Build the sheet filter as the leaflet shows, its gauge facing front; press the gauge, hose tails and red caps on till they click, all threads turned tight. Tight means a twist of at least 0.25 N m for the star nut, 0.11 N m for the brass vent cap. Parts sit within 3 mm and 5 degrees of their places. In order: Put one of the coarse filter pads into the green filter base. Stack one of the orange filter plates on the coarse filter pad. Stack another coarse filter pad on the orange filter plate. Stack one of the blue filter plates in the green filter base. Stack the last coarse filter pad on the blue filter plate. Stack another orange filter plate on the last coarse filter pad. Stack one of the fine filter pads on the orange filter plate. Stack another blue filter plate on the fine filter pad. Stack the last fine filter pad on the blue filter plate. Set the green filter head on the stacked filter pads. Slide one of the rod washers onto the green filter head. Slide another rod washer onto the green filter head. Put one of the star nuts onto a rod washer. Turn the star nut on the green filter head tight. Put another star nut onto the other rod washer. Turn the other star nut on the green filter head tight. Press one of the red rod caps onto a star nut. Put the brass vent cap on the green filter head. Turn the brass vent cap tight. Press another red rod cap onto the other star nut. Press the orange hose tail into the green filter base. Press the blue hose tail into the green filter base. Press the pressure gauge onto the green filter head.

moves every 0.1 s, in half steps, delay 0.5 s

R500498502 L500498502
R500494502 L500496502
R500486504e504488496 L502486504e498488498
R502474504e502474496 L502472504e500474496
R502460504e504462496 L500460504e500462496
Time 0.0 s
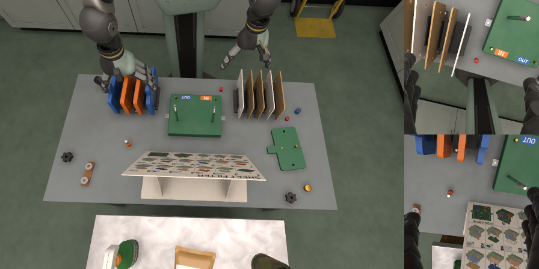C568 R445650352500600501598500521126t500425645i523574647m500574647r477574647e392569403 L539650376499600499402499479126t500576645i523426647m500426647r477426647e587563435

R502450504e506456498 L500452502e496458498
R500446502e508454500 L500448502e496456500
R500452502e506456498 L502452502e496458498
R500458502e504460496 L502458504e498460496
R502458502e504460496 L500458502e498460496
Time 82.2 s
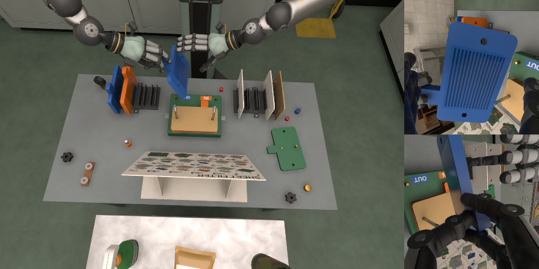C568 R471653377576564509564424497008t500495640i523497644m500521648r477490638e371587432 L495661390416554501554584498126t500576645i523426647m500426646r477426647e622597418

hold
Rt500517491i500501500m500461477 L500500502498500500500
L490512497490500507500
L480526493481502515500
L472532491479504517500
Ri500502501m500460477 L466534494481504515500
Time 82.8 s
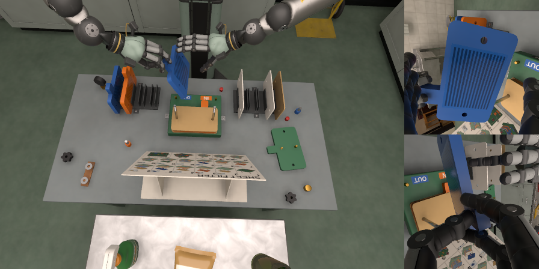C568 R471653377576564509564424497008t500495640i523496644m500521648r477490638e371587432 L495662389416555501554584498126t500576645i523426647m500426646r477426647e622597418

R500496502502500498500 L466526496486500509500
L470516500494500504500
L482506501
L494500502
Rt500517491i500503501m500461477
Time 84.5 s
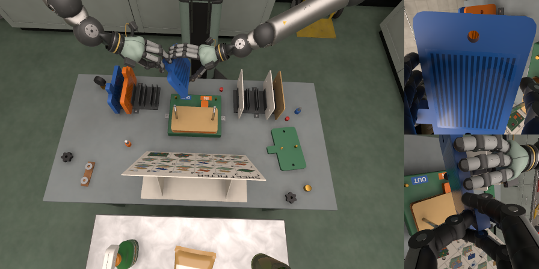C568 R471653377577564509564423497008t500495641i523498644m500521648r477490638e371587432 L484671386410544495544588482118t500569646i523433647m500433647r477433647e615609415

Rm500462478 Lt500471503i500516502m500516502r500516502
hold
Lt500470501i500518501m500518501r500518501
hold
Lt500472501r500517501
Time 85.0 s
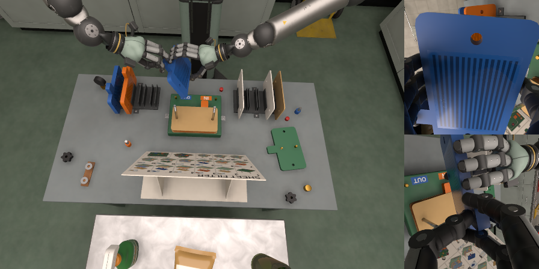C568 R471653377577564509564423497008t500495641i523498644m500521648r477490638e371588432 L484671386410544495544588482108t500565645i523439646m500439646r477439646e615609415

Lt500473501i500517501m500516501r500516501
R500498502500500500500t500508496i500502501m500479492 Lt500476501i500515501m500515501r500515501
Rt500501500i500501500m500499500 Lt500477502i500514501m500514501r500514501
Rt500499500m500501500r500501500 Lt500478502i500513501m500513501r500513501
Rt500499500i500501500 Lt500479502i500512501m500512501r500511501
Rt500499500i500502500m500499499r500502500 Lt500481502i500511501m500511501
Rt500499499m500500499r500502500 Lt500482502i500510501m500510501r500510501
Rt500495500i500507501m500503499r500506502 Lt500483502r500509501
Rt500487501i500518501m500505498r500519505 Li500509501m500509501
R496488506t500482502i500523501m500507498r500526507 Lt500484502r500508501
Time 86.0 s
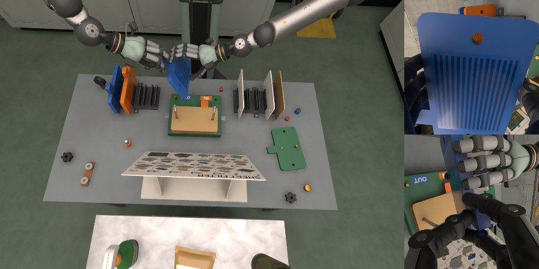C568 R471653377576564509564424497012t500494642i523498644m500524649r477490638e371587432 L484671386410544495544588482104t500564646i523441647m500442647r477442647e615609415

R488472509t500482503i500530501m500508499r500526506 Lm500508501
R475460511t500484502i500531499m500509499r500529504 Li500508501
R457460512t500486501i500517501m500510500r500523502 Lr500507501
R440468511t500487501i500508501m500511500r500517501 L504494496496506494500
R430484508t500487500i500504501m500511500r500512500 L509490482487518487500
R434496505t500487500i500506501m500512500r500510500 L512488469481530479500e472442461
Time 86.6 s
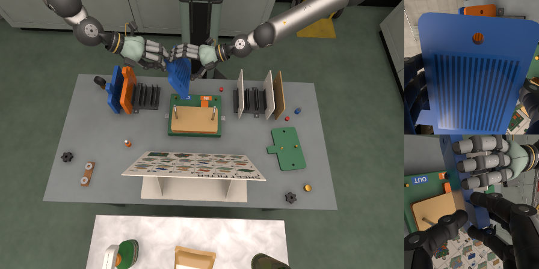C568 R470652377577564509564423497027t500483643i523511645m500528647r477504642e370587432 L484671386410543495544588483105t500565645i523442647m500442647r477442647e615609415

R444500503t500487500i500509500m500512500r500511500 L516486465479536475500t500485503m500507501
R464500504t500487500i500511500m500512500r500512500 L518482463476538471500
Rt500487500i500512500m500512500r500512500 L520482463476538471500
R500498504t500487500i500512500m500512500r500512500 L520484465476538471500t500484503
Rt500487500i500512500m500512500r500512500 L520486465476538471500t500483503m500508501
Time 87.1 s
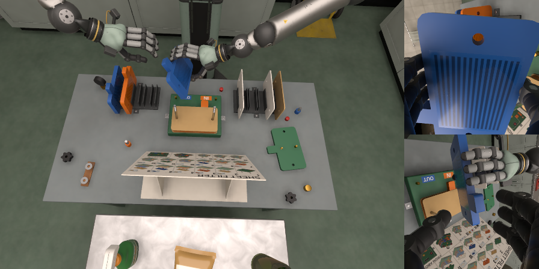C568 R457644379577564509564423497061t500463645i523538646m500542647r477536647e365584440 L485670385412548498547585476105t500565645i523442647m500442647r477442647e614606413

Rt500487500i500512500m500512500r500512500 L518486463476538471500t500482503
Rt500488500i500512500m500510500r500512500 L518490465476538471500t500482502i500509501r500508501
Rt500488500i500511500r500511500 L518494465476540471500e413436476
Rt500489500i500509500r500510500 L518500467476538471500t500482502e411440483
Ri500506500 L518504465476538471500e413444488
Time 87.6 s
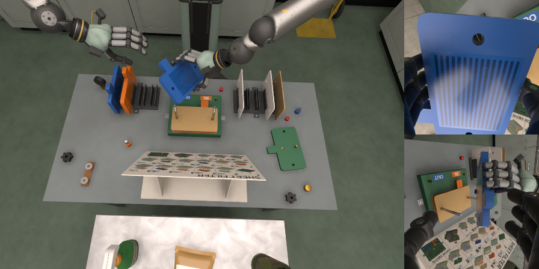C568 R449644379577564509564423497096t500446645i523553647m500560647r477553647e363584444 L490667375430570515551564443105t500565645i523442647m500442647r477442647e602588402

Rr500503500 L518508467476538471500
L518512467477538473500
L518518467477538473500
L518518469477536475500e428498498
L515518475479530477500e444510497
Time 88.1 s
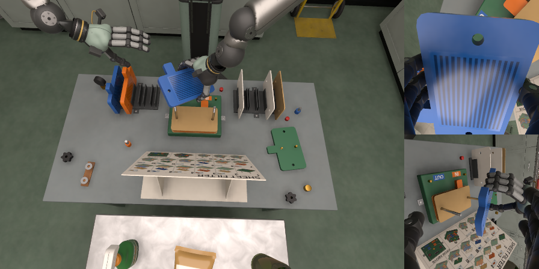C568 R449644379577564509564423497126t500428646i523571647m500574647r477571647e363583444 L495667365458589519538536415105t500565645i523442647m500442647r477442647e582570395

L513522481485524483500e458524494
L509528489489516489500e470530494
R504498504 L508526496494510492500e478520497
L504512500
L502498502498500500500
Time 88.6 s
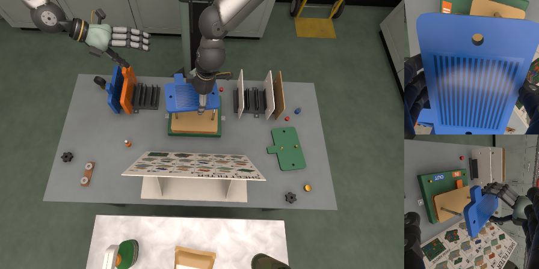C568 R448644379577564509564423497126t500424645i523574647m500574647r477574647e363584444 L500671355488599508510510401105t500564645i523441647m500441647r477442647e561563394

hold
hold
hold
hold
R504498502
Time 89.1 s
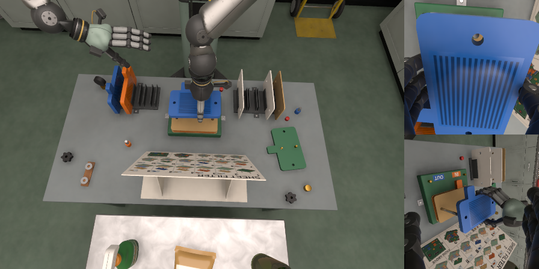C568 R449644379577564510564423497126t500424645i523574647m500574647r477574647e363583444 L502678352500600501497501400105t500564645i523441647m500441647r477442647e554567393

L502498502500500502500
hold
hold
hold
R502498502 L502500504502500506500
L502506504507500512500
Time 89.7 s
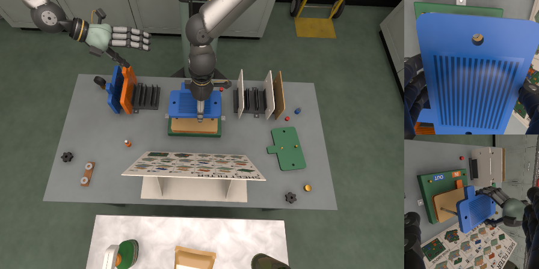C568 R449644379577564509564423497126t500424645i523574647m500574647r477574647e363583444 L502678352500600501497501400105t500564645i523441647m500441647r477442647e554567393

L504510504
L504508504
L502506504
L500506504
L502506504
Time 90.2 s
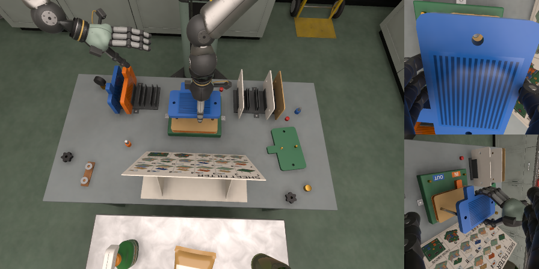C568 R449644379577564509564423497126t500424645i523574647m500574647r477574647e364583444 L502678352498600501497501400105t500564645i523441647m500441647r477442647e555567393

L504506502e498520496
L504502502500500502500e504514498
hold
hold
hold
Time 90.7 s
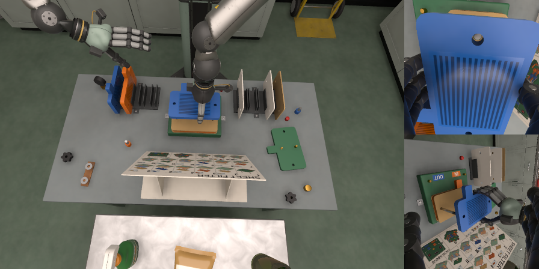C568 R449644378577564509564423497126t500424645i523574647m500574647r477574647e364583444 L502681352494600504497503400105t500564645i523441647m500441647r477442647e557570392

hold
hold
L502500502
L504510502
L504548502
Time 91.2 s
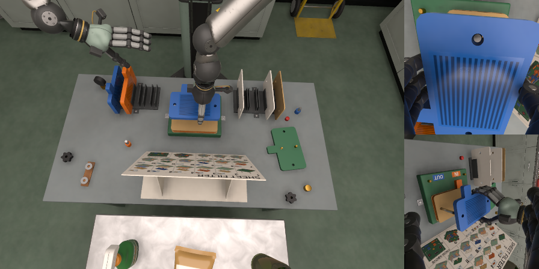C568 R449644378577564509564423497126t500424645i523574647m500574647r477574647e364584444 L502683352494600504497503400105t500564645i523441647m500441647r477442647e558572392

L502580502e488574493
L502560504e492564496
L504524504
hold
hold
hold
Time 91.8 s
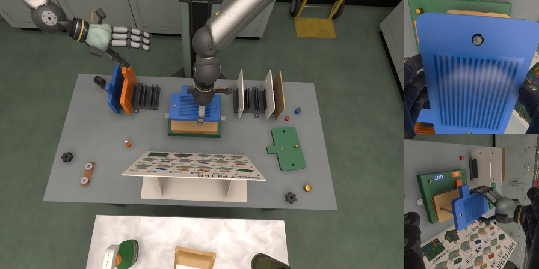C568 R449644379577564509564423497126t500424645i523574647m500574647r477574647e364584444 L502687352494600504497503400105t500564645i523441647m500441647r477442647e557575391

hold
L504496502
L506494504
hold
hold
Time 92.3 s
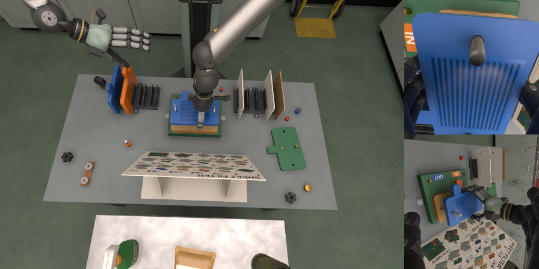C568 R449644378577564509564423497126t500424645i523574647m500574647r477574647e364584444 L502696352494600504497503400105t500564645i523441647m500441647r477441647e556583391

hold
L506512502
L506528502
L506542504
L506546502
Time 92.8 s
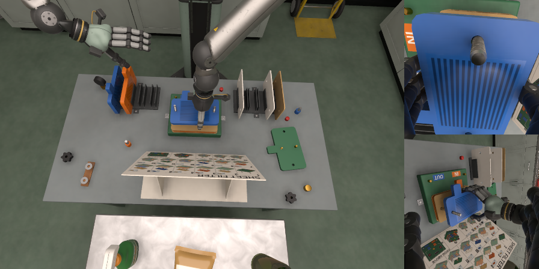C568 R449644378577564509564423497126t500424645i523574647m500574647r477574647e364584444 L502695352494600504497503400105t500564645i523441646m500441647r477441647e557583391

L506540502e488544501
L506528504e492536500
L506512504e496522500
Le494510498
hold
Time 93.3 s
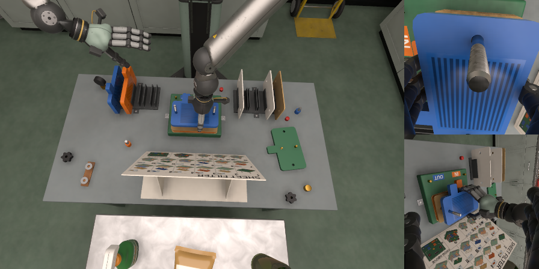C568 R449644379577564509564423497126t500424645i523574647m500574647r477574647e364584444 L502702352494600504497503400105t500564645i523441647m500441647r477441647e556587391

hold
L506500504t500486502i500508501m500507500r500507500
Lt500495501i500503500m500502500r500502500
Lt500501500i500499500m500499500r500499500
hold
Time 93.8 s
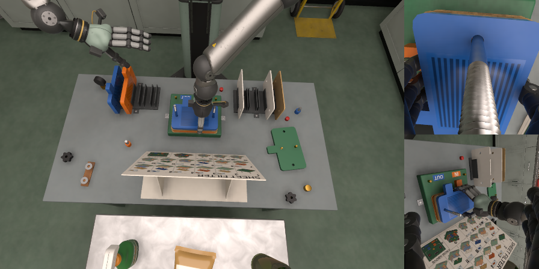C568 R449644379577564509564423497126t500424645i523574647m500574647r477574647e364583443 L502708352494600504497503400105t500564645i523441647m500441647r477441647e555593391

Lt500501500i500499500m500499500r500499500
L502498502i500499500m500499500r500499500
Lt500502500i500497500m500497500r500497500
Lt500506500i500492500m500493500r500493500
Lt500507500i500490500m500491500r500491500
Lt500505500
Lt500502500m500496500r500496500
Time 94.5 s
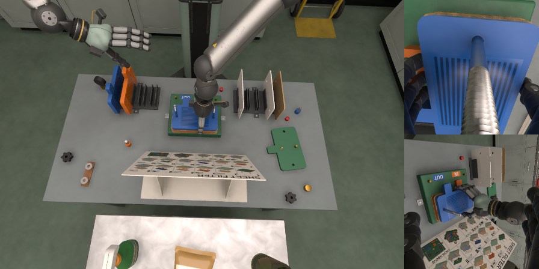C568 R449644379577564509564423497126t500424645i523574647m500574647r477574647e364583443 L503708352494600503497503400109t500566645i523440646m500440647r477440647e555593391

L500498504
hold
hold
hold
L502474502t500497500i500503500m500502500r500502500
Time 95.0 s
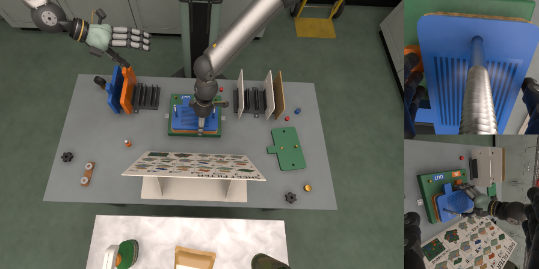C568 R449644379577564509564423497126t500424645i523574647m500574647r477574647e364583443 L503708352494600504497503400125t500573645i523429646m500430647r477430647e555593391

L502448502t500494500i500506500m500505500r500505500
L502424502t500491500i500509500m500509500r500508500
L504408504t500489500i500510500m500510500r500510500
L504400504t500490500i500511500m500511500r500511500
L508404506500496500500t500492500i500511500m500511500r500511500
L527422515500486498500t500494500i500511500m500511500r500511500
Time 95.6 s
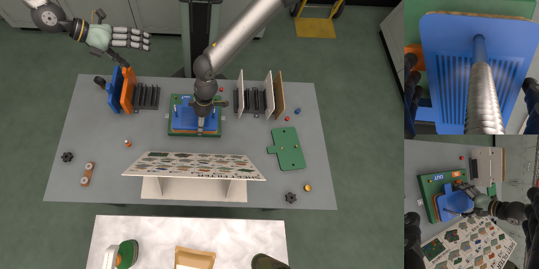C568 R449644378577564509564423497126t500424645i523574647m500574647r477574647e364583443 L503706352494600504497503400126t500573645i523429646m500429647r477429647e555592391

L551448525502474498500t500494500i500511500m500511500r500512500
L574476536502464498500t500494500i500512500m500512500r500512500e575486510
L590496543502456498500t500492500i500512500m500512500r500512500e589494515
L597504547502452498500t500491500i500512500m500512500r500511500
L597504547500450498500t500490500i500512500m500512500r500511500
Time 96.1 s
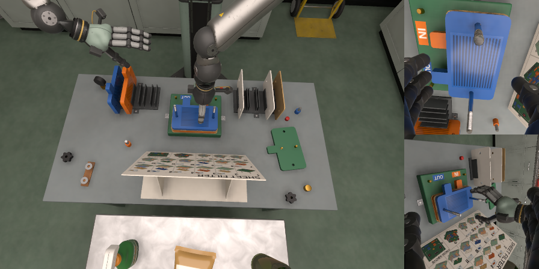C568 R449644379577564509564423497126t500424645i523574647m500574647r477574647e364583443 L503682352494600503498503400098t500559645i523444646m500444647r477444647e562577391

L597506549500450498500t500490500i500512500m500512500r500512500
L597504549502450498500t500490500i500512500m500512500r500512500
L601504551502450498500t500491500i500512500m500512500r500512500
L601506551502450498500t500490500i500511500m500511500r500511500e587506554
L601506551502448498500t500489500i500505500m500505500r500506500e579506558
